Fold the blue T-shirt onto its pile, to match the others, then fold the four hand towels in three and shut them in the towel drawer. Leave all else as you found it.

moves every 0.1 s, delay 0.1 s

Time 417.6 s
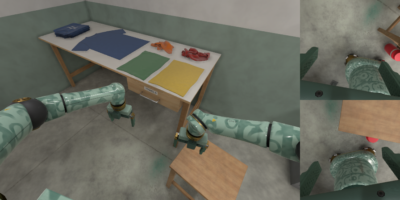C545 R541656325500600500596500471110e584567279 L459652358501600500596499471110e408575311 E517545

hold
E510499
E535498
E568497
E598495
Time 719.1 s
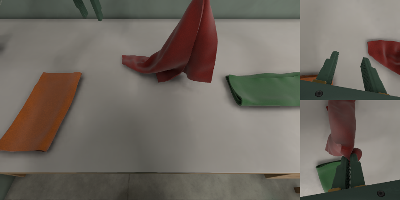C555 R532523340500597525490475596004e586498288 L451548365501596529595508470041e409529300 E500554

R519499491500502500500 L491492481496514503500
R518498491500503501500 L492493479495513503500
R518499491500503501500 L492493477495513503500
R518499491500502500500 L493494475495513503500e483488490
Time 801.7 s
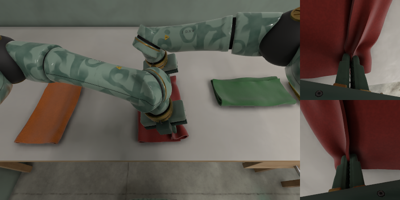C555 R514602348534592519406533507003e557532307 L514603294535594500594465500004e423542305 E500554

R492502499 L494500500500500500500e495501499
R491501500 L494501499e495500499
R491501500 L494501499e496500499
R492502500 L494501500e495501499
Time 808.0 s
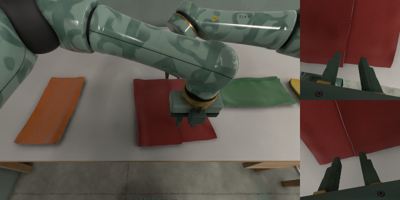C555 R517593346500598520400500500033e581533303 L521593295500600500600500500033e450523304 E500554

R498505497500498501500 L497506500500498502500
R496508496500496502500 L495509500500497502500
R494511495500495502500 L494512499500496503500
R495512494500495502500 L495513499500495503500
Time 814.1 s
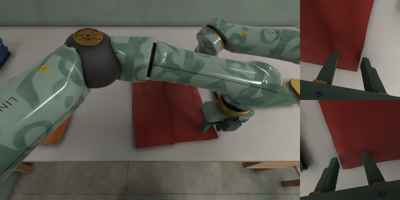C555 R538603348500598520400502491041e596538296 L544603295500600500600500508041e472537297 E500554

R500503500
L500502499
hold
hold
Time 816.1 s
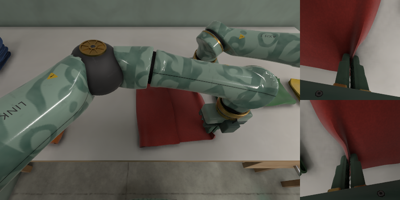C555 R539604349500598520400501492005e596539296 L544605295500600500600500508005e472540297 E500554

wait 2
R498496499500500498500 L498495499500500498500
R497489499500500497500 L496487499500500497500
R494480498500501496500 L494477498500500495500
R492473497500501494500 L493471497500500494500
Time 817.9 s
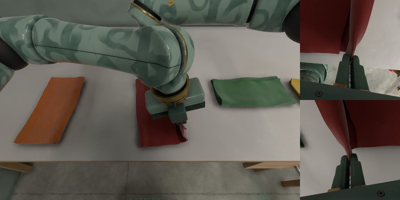C555 R510583346532593519406533498004e556520305 L515583292532595501594468508004e426535306 E500554

R474513497501501492500 L474514497500500493500
R476517497500502492500 L475519497499500493500
R480521498500502492500 L479523497499500492500
R485522497501501492500 L485524497500500492500
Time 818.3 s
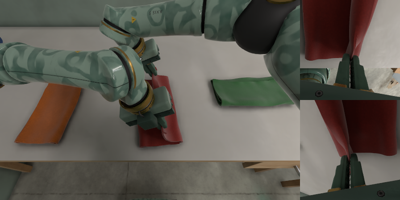C555 R497591345544588517410545500004e533527303 L502591291544590500590457509004e405550299 E500554

R490519497501501493500 L490521497501500493500
R493514498501501495500 L493516498501500495500
R497508499 L496509499500500497500
hold
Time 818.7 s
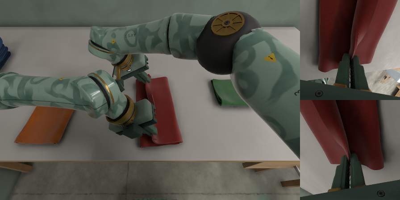C555 R493598345552584517415552502004e524532300 L498599290552586500585448508004e397558293 E500554

hold
L501499500
R500499499500500499516 L500499500500500500516
hold
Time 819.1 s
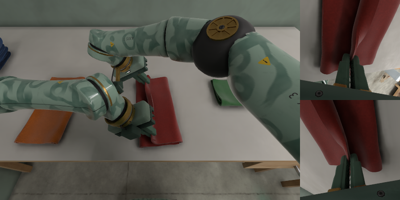C555 R493599345552584517415552502004e524532300 L498599290552585500585448508004e397558292 E500554

hold
hold
R500500500
hold
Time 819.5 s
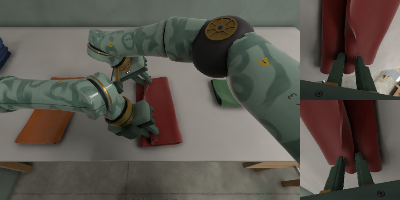C555 R493599345552583517415553502020e524532300 L498599290552585500585448508020e397558292 E500554

hold
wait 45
R497499499500499503500 L497500499500500503500
R493499499500499506500 L494499499500500506500
R490499499500498509500 L490499499500500509500
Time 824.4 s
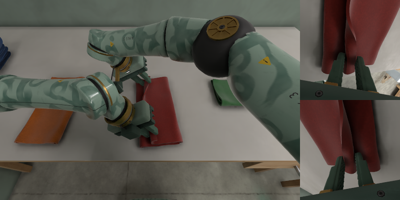C555 R492599345550585518414551501020e525532300 L497599290550587500587451508020e397558293 E500554

R486499499500497512500 L486498499500500512500
R484498498500498514500 L484498498500500513500
R483497498500498514500 L484497498500500513500
R482495499500497513500 L483496498500500514500
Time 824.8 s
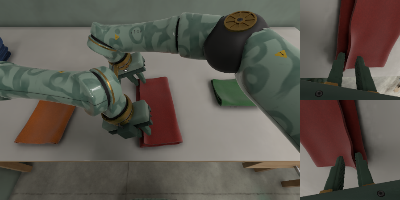C555 R486598344534592519406535498020e530532302 L491599290534594500594466508020e399550296 E500554

R482494499500497512500e511506504 L482494498500500514500
R485495498500498511500e510506504 L485494498500500511500
R490496498500499508500 L489496499500500508500
R494497499500499504500 L494497499
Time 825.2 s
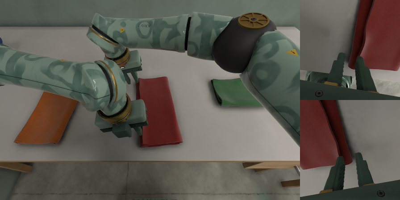C555 R479596344517596520402518495020e535533304 L484596289518598500598482508020e402540299 E500554

hold
hold
L500500500
R500498500500500501520 L499499500500500501521
R500492499500500503500 L494493500500500503500
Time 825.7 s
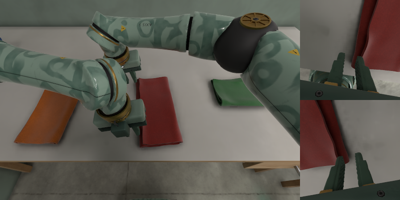C555 R478596343515597520402516494020e535533304 L483596289515599500598485508020e403538299 E500554

R500484497500499504500 L487485500500500505500
R500477495500499506500 L479478501500500506500e490479494
R502473493499500507500 L473475502500501507500
R511475490498501506500 L472476504500502506500
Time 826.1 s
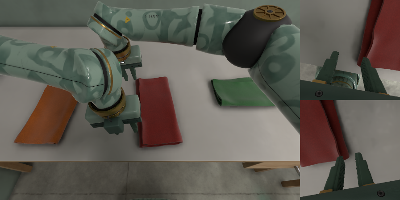C555 R478590343509598520401510493020e540531305 L478591290509600500599491508041e400532298 E500554

R522479486497502504500 L473479505500503504500
R532483482496503502500 L474481505500503503500
R539484480496503501500 L474482505500503502500
R543484479496502502500 L475482506500503502500
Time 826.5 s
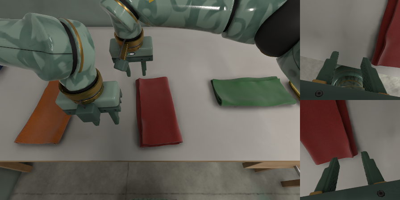C555 R488580336502599516400503496040e559525306 L464581292503600500600497504041e389523290 E500554

R543485479496502502500 L476483506500503502500
R535488483496502501500 L480486505500502502500
R524492488497502500500 L485490503500502502500
R512496494 L491495502
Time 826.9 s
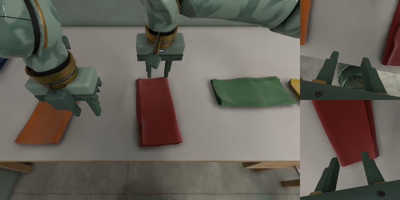C555 R503574329500599512400500498040e573523304 L456575294501600500600499501041e383521285 E500554

R504498498 L497498501
R501499499
R501500499499500500500
hold
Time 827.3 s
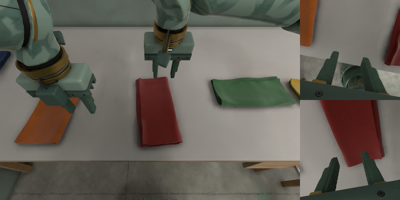C555 R506573328500599511400500499040e576523303 L454573295500600500600500500041e382520283 E500554

hold
B498498500
B495494500
B491491500
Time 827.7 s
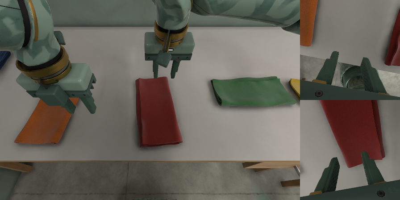C555 R506574327500600510400500499040e576523303 L454573295500600500600500500041e382520283 E500554

B488487500
B484483500
R500499499 B481479500
B478476500
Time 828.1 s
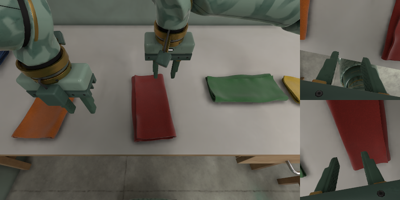C555 R506574327500600510400500499040e576523303 L454573295500600500600500500041e382520283 E500554

B474472500
B471469499
B469466499
B466464500
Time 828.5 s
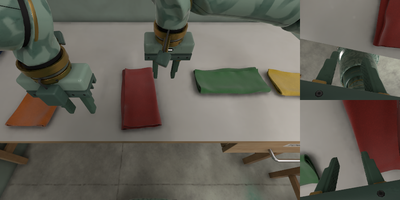C555 R506573327500600510400500499040e576523303 L454573295500600500600500500041e382520283 E500554

B464462500
R500499499 B462459500
B460457499
B459456499
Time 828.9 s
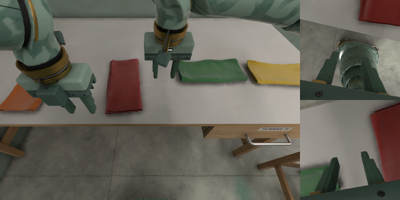C555 R506573327500600510400500499040e576523303 L454573295500600500600500500041e382520283 E500554

B458455500
B457454500
B457453499
B456453499
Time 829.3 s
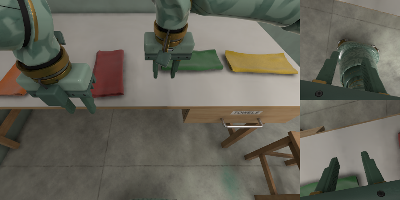C555 R506573327500600510400500499040e576523303 L454573295500600500600500500041e382520283 E500554

B456453500
B457454500
B458455500
B459456499
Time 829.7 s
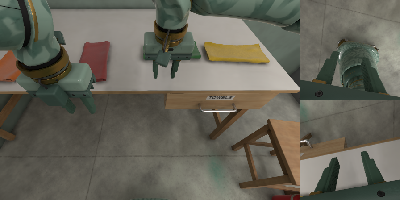C555 R506573327500599510400500499040e576523303 L454573295500600500600500500041e382520284 E500554

B461458499
B462459500
B464461500
B466464500
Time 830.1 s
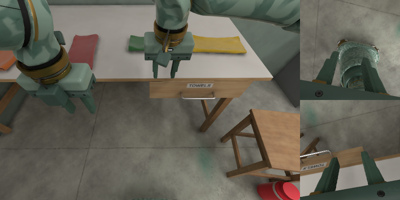C555 R506573327500599510400500499040e576523303 L454573295500600500600500500041e382520283 E500554

B469466499
B472469499
L500500500 B474473500
B477476500
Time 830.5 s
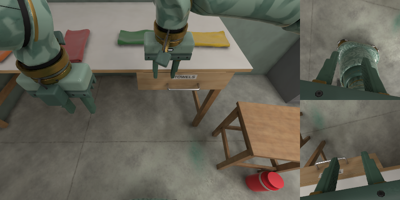C555 R506573327500599510400500499040e576523303 L454573295500600500600500500041e382520284 E500554

B481479500
B485483500
B488487500
B491491500
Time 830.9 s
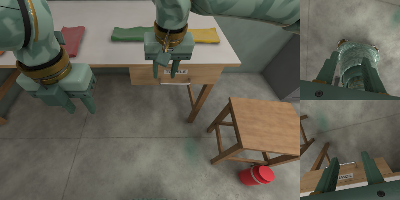C555 R506573327500599510400500499040e576523303 L454573295500600500600500500041e382520284 E500554

B495495500
hold
hold
hold
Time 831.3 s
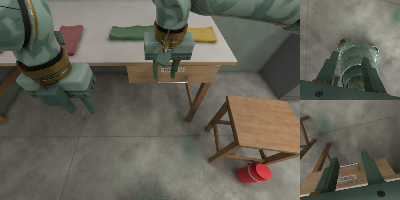C555 R506573327500599510400500499040e576523303 L454573295500600500600500500041e382520284 E500554

hold
R505499499500496500509 L503501501501502500492
R509499499500492499500 L506503504502505501500
R515499499500487499500 L510505506503507502500
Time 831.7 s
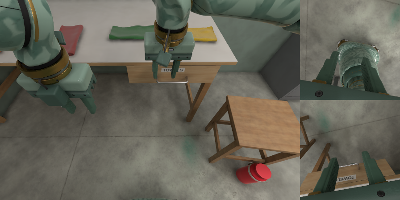C555 R507573327500600510400500497049e577523303 L454574295500600501600500499034e382521284 E500554

R519498499500484498500 L512507507504509502500
R522498499500482498500 L513508508504510502500
R522498499500482498500 L513507508505510502500
R522498498500482498500 L513507508505510502500
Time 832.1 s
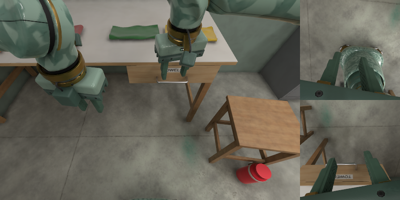C555 R514573327500599510403502475049e583521300 L459577298498600506599503486033e388522289 E500554

R521498498500482498500 L513506507505510501500
R521498498500482498500 L513507507504510501500
R522498499500482498500 L512507508504510502500
R522498499500482498500 L513507508505510502500
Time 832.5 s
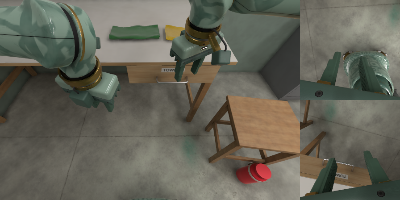C555 R524572327500599510414505450049e592519296 L465580302497599513596507472033e394524294 E500554

R521498499499482498500 L513507508505510502500
R521498499500482498500 L513507508504510502500
R521498499500483498500 L513507508504510501500
R521498498500483498500 L514507508505510501500e512513507
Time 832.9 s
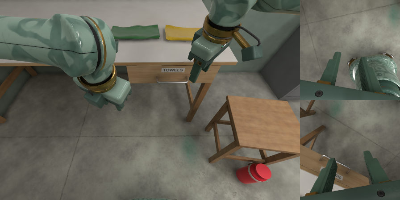C555 R534572326500599510433508426049e601518290 L471584306496598520589513457033e401528298 E500554

R520498498500482498500 L514507509505510502500e513513507
R520499499500482498500 L514507509505510502500e513512506
R520499499500482498500 L515507509504510502500
R519499499500482498500 L515508509504510502500
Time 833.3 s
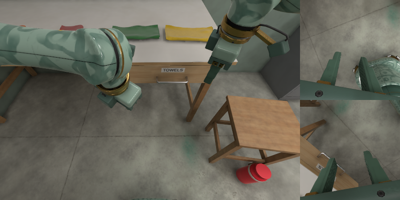C555 R542571326500599510453509412049e605517286 L476587310497596527582518446033e405533300 E500554

R519499499499482498500 L515508509505510502500
R518499499499482498500 L516508510505510502500
R518499499500483498500 L517508511505510502500
R518499500500483498500 L518508513506510504500
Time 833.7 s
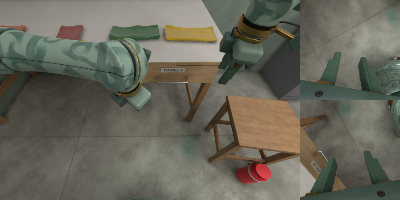C555 R550571326500600510478509403049e611517281 L483590314498594533573524436033e411537303 E500554

R518499500500482498500 L519508514506510505500
R518499499500482498500 L521508515506510506500
R517499499500482498500 L523509516507509506500e526513504
R517500500500482498500 L524509517507509506500e527514503
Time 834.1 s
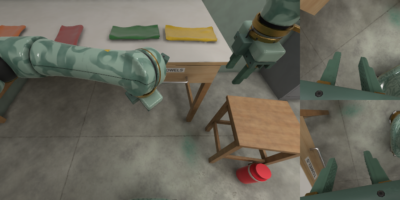C555 R559571326500599510509510401049e616517275 L493595321497591542558536427033e424543305 E500554

R517500500500482499500 L525509519506510506500e527514501
R517499500500482498500 L526509520507510506500
R517499499500482498500 L526509520507510506500
R517499500500482498500 L526509520507510506500
